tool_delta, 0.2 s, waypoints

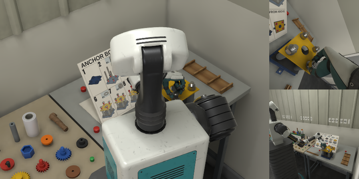R 149 1078 1204, 23 96 -17, 77 -7 64, 24, tips 15 27 125, 18 66 128, 4 66 126, -10 40 66, -21 39 59. Base. Camera 1237, -1 66 75, 100 2 0

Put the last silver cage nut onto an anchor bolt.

R501500501506498521485t500504500i500492498m500496499l500500500 B500500500
